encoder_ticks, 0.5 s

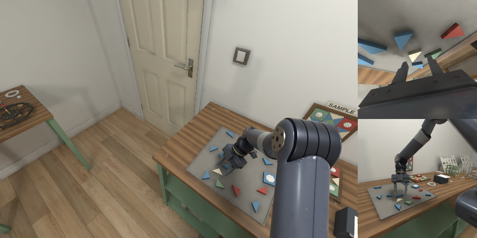R joints -28 61 72 25 66 45, 438 297 54, -42 22 -88, -52 -86 3, 52. Torso joints 541. Base. Camera 4 208 771, 55 46 -70, 65 -76 0
1734,2739,2863,2335,2805,2562,52,541,0,0,2048

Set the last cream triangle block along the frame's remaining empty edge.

1736,2750,2862,2338,2795,2560,52,541,0,0,2048
